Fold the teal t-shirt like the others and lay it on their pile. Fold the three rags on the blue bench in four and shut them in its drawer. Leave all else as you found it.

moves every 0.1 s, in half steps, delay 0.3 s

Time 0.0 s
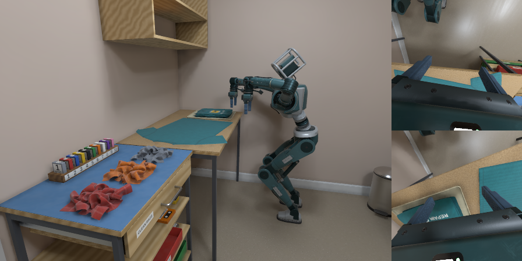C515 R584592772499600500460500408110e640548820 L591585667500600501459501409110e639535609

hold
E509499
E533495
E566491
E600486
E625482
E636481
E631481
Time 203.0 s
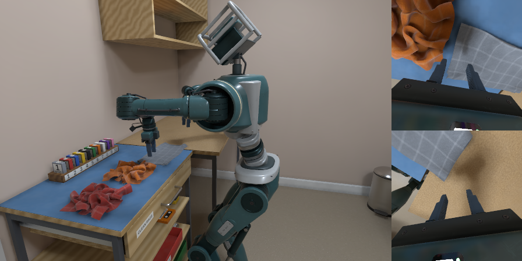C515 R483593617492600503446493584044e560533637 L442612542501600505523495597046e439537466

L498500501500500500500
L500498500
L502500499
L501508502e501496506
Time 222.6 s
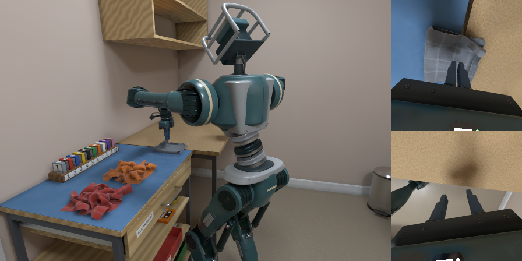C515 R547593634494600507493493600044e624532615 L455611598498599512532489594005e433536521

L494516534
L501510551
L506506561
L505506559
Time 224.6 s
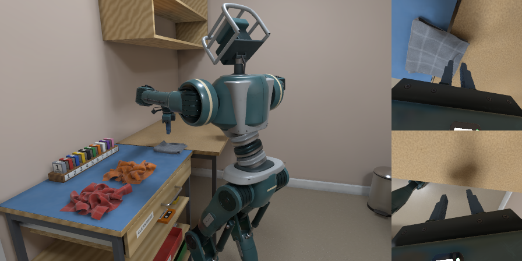C515 R547593634494600507493493600044e624532615 L457602609497599510511490599017e441534530

L497480439494482495500
L495482438494482495503
L494484439494482498500
L496488444494484498500
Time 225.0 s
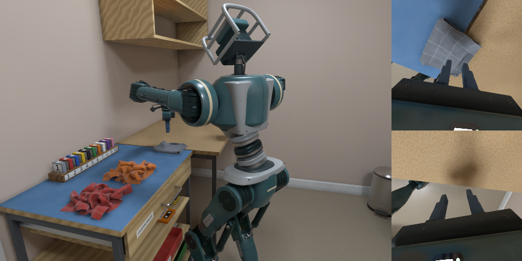C515 R547593634494600507493493600044e624533615 L457597598498600506497494600025e436529524

L496494454494488498500
L496496466497492498500
L499498482498496499500
hold
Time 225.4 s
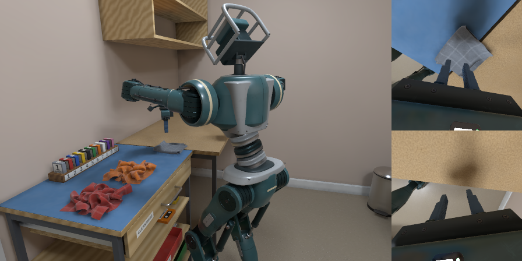C515 R547593634494600507493493600044e624533615 L456594586499600502484498599028e430526514

hold
hold
hold
hold
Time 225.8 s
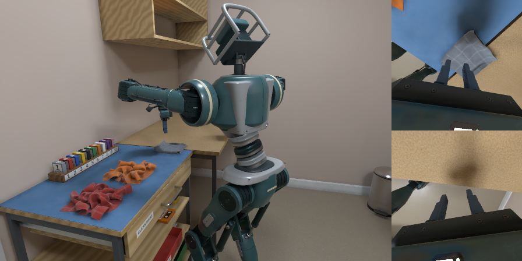C515 R547593634494600507493493600044e624533615 L456593581500600501480499598028e428526511

B500501507
B500503519
B499505534
B499507547
L498500499 B498508558
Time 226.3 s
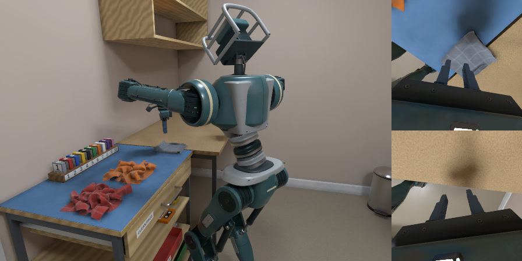C515 R545593634494600506492493599044e623533616 L455593580500600500479500598028e428526510

B498509566
B498510572
B498510576
B498511577
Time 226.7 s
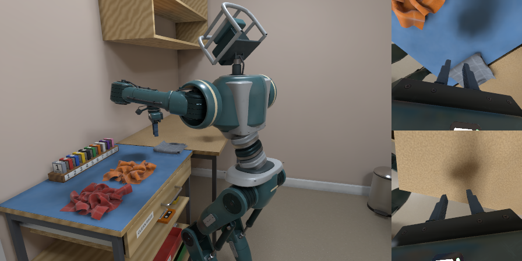C515 R524593630493600505477493597044e606533622 L442593563500600500465500594028e426526492

B498510574
B498510569
B498508562
B499507552
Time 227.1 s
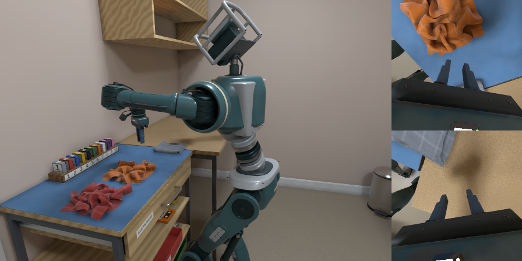C515 R494593618492600504457493590044e576533628 L428593534500600501445500584028e428526462

B499506540
B500504526
B500502513
hold
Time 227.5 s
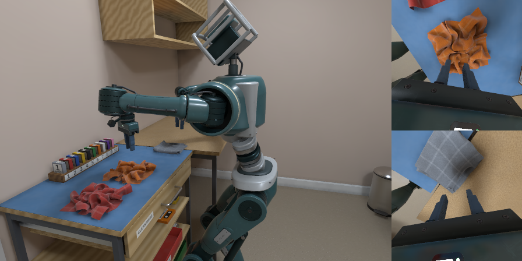C515 R472593603492600503442493581044e550533628 L423593510500600501432499573028e435526437

hold
hold
hold
R496500489500504500500 L496500506500506500500
